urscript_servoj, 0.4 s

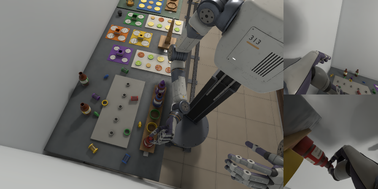R joints -7 16 -41 99 -104 -40 17, 495 -112 131, 84 -52 16, 53 85 2, 0, tips 9 40 122, 15 62 126, 6 45 63, -10 43 56, -22 42 51. L joints 15 24 8 131 85 -75 24, 420 113 415, -8 -85 -52, -84 34 -42, 96, tips 15 11 123, 21 -104 125, 4 -104 125, -13 -105 122, -28 -103 103. Torso joints 852. Base. Camera 662 -72 860, -37 -27 -89, -67 74 5
servoj([-0.1214, 0.2872, -0.7237, 1.7208, -1.8180, -0.6992, 0.2943]) # right
rq_move(255) # right
set_thumb([0.009, 0.040, 0.122]) # right
set_index([0.015, 0.062, 0.126]) # right
set_middle([0.006, 0.045, 0.063]) # right
set_ring([-0.010, 0.043, 0.056]) # right
set_little([-0.022, 0.042, 0.051]) # right
servoj([0.2563, 0.4247, 0.1432, 2.2926, 1.4902, -1.3034, 0.4134]) # left
rq_move(0) # left
set_thumb([0.015, 0.011, 0.123]) # left
set_index([0.021, -0.104, 0.125]) # left
set_middle([0.004, -0.104, 0.125]) # left
set_ring([-0.013, -0.105, 0.122]) # left
set_little([-0.028, -0.103, 0.103]) # left
set_torso([0.852])
set_base([0.000, 0.000, 0.0000])

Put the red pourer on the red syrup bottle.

servoj([-0.1129, 0.2815, -0.7337, 1.6572, -1.8099, -0.6912, 0.3143]) # right
set_thumb([0.020, 0.075, 0.102]) # right
set_index([0.025, 0.019, 0.100]) # right
set_ring([-0.011, 0.043, 0.056]) # right
set_little([-0.021, 0.042, 0.051]) # right
servoj([0.2551, 0.4245, 0.1434, 2.2925, 1.4899, -1.3030, 0.4121]) # left
set_index([0.021, -0.103, 0.125]) # left
set_middle([0.004, -0.105, 0.125]) # left
set_torso([0.851])
set_base([0.000, 0.000, -0.0002])
